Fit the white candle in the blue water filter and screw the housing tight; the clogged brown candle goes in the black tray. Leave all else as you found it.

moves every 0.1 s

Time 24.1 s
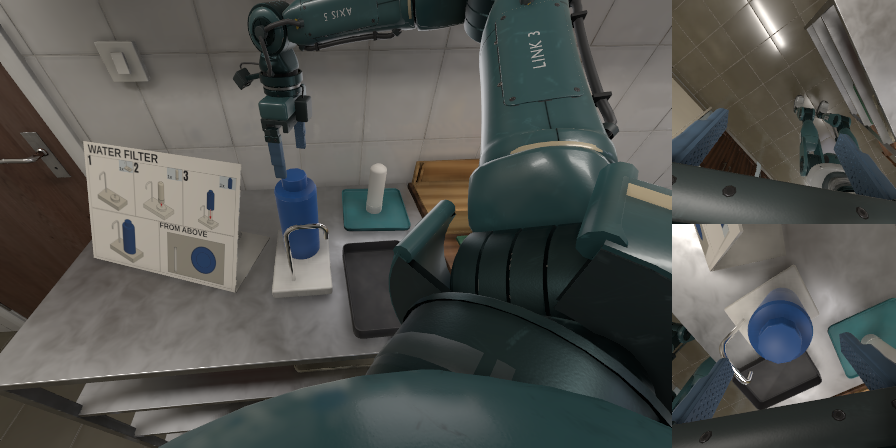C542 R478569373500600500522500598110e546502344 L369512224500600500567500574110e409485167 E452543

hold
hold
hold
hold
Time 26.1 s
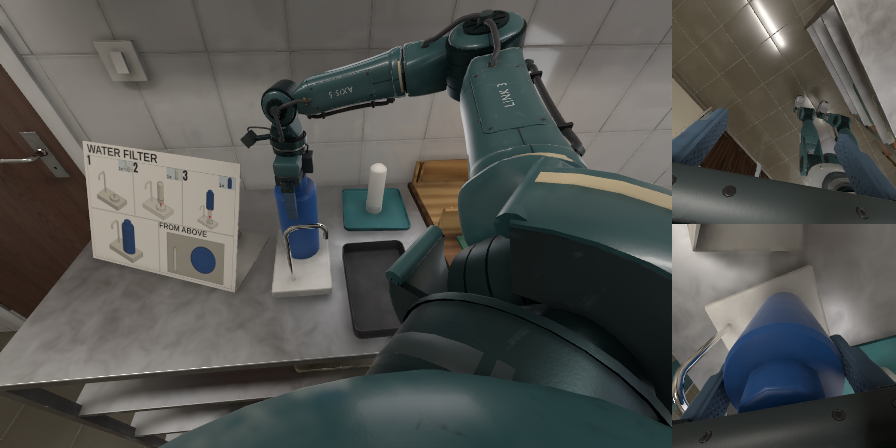C542 R478595371500600500504500600091e548520351 L369512224500600500567500574110e409485167 E452543

R500500499500500500490
R500500499500500500490
R500500499500500500490
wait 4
R500503499500498500500
R500505499500495500500e500507502
R500506499500487500500e502510502
R500505499500479500500e500509502
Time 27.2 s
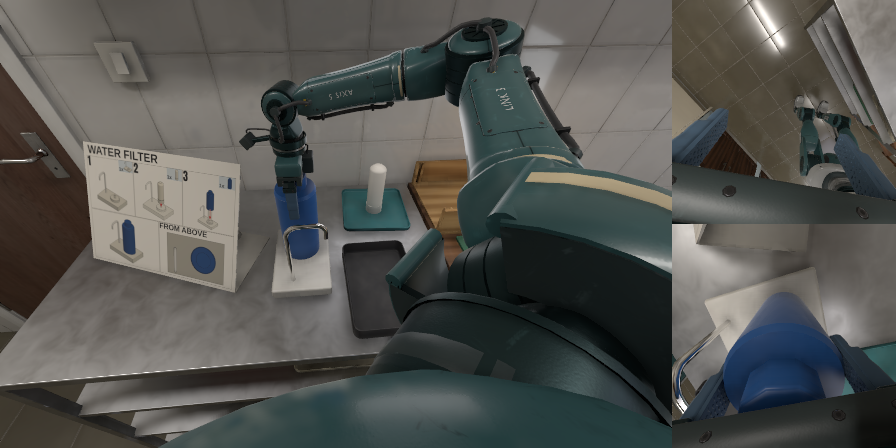C542 R478595371500600500493500600091e548522352 L369512224500600500567500574110e409485167 E452543

R500505499500470500500e501510502
R500505499499461500500e502511502
R500505499499451500500
R500505499500444500500
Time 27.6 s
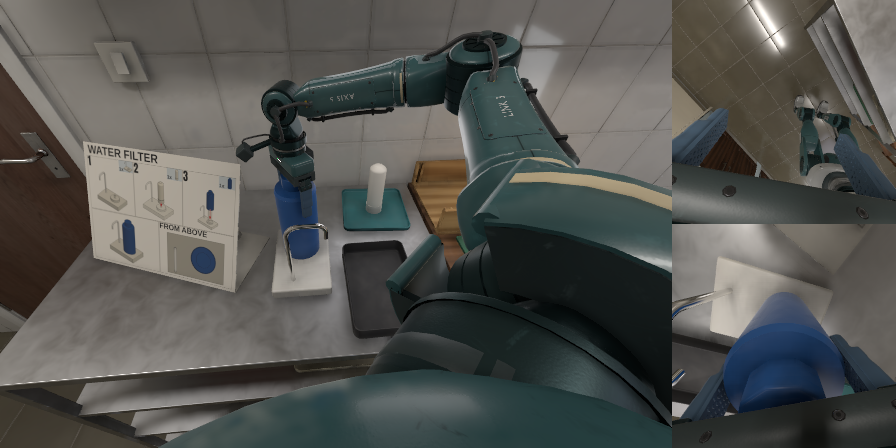C542 R478595371500600500435500576091e549526352 L369512224500600500567500574110e409485167 E452543

R500505499500441500500
R500505500500441500500
R500504500500441500500e500501500
R499504500500441500500
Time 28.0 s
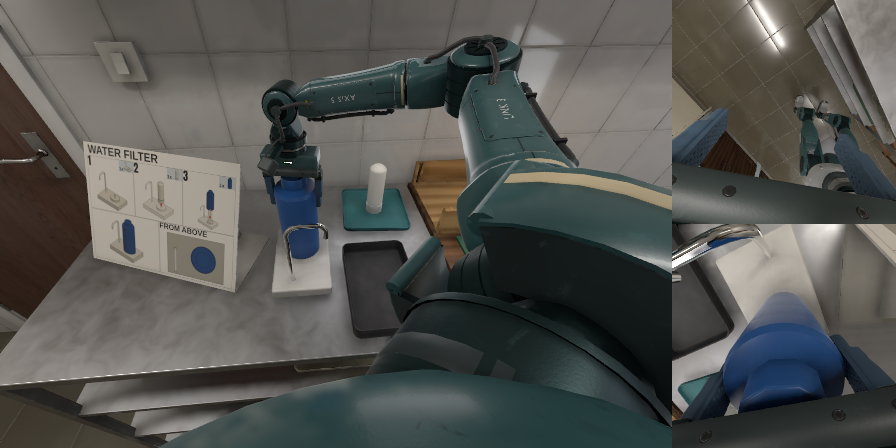C542 R478595371500600500400500499091e550527352 L369512224500600500567500574110e409485167 E452543

R499504500500441500500
R499504500500440500500
R499504500500441500500
R499504500500440500500e499499500
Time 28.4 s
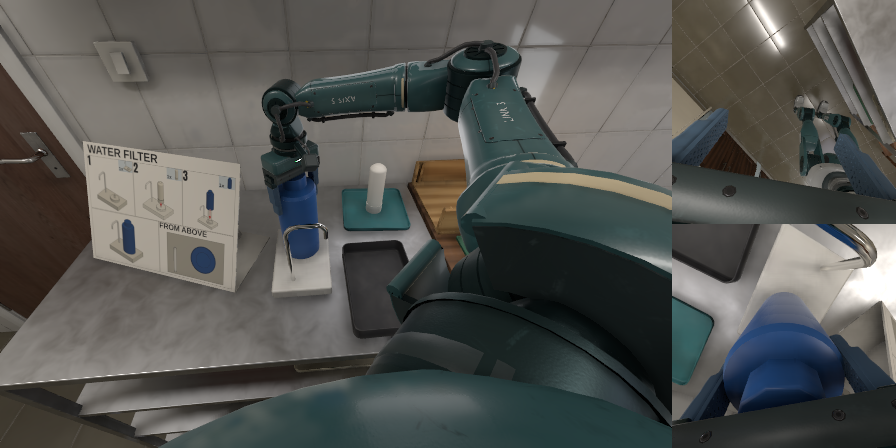C542 R478595371500600500438500422091e550528352 L369512224500600500567500574110e409485167 E452543

R499504500500440500500
R498503499500440500500
R498503499500441500500
R498503499500440500500
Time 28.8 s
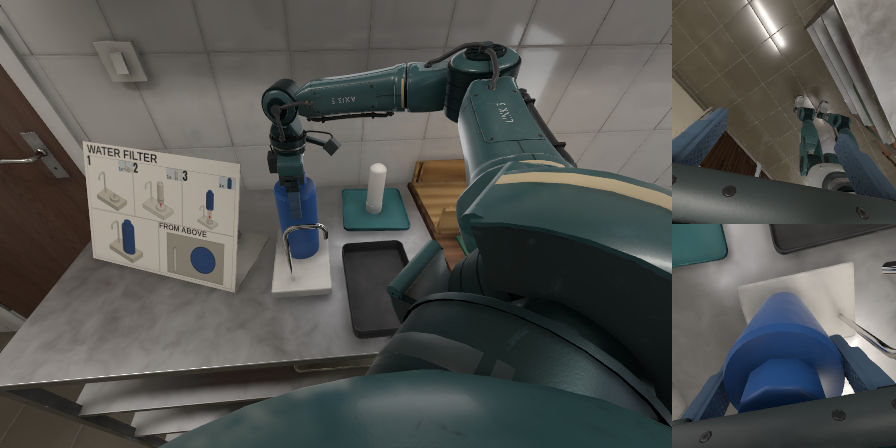C542 R478595371500600500521500402091e550529352 L369512224500600500567500574110e409485167 E452543

R498503499500440500500e500500500
R498503499500439500500
R498503499500440500500
R499502498500441500500
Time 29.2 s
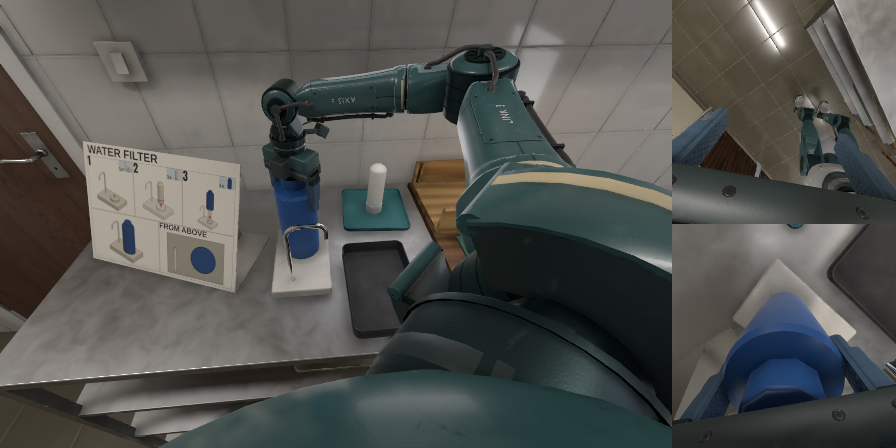C542 R478595371500600500590500456091e550529352 L369512224500600500567500574110e409485167 E452543

R499502498500441500500
R499502498499441500500e499499500
R499502498499440500500
R499502498499441500500
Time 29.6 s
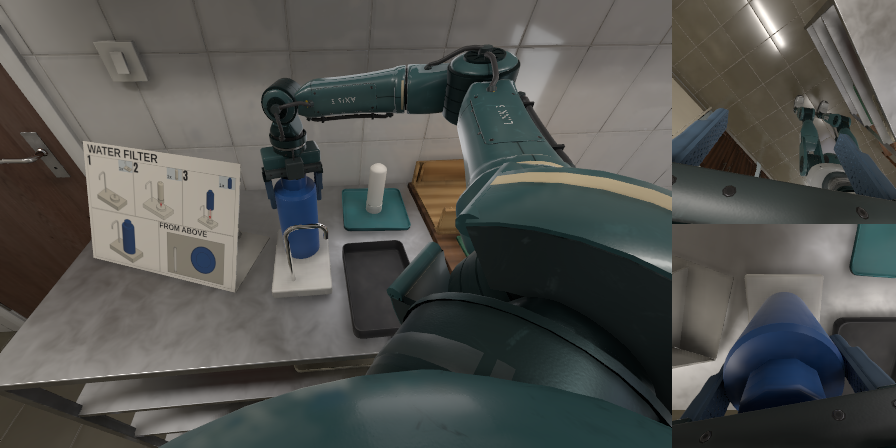C542 R478594371500600500591500541091e550530352 L369512224500600500567500574110e409485167 E452543

R499502498499440500500
R499502498499444500500
R500502498499465500500
R500502498499487500500
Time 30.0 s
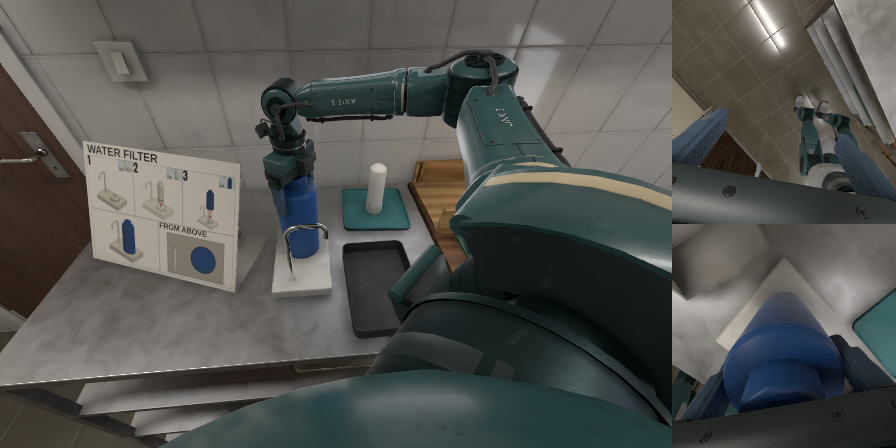C542 R478594371500600500548500588091e550531352 L369512224500600500567500574110e409485167 E452543

hold
hold
R500500500500500500500
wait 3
R500500500500500500514
hold
